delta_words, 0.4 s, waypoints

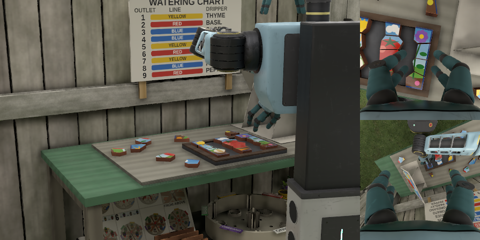R 347 41 1771, 0 100 0, -99 0 -14, 112, tips 19 -66 131, 19 66 131, -19 66 131, -19 -66 131. L 283 444 1803, -33 85 41, 79 1 61, 51, tips 19 34 131, 19 -33 131, -19 -33 131, -19 33 131. Base. Camera 545, 0 23 97, 100 1 0

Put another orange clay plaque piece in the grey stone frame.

R right 0 tipaway 0 L right 59 down 10 away 8 tipnear 2 cw 25 tipright 5 open 1t500500500i500500500m500500500r500500500 B500500500
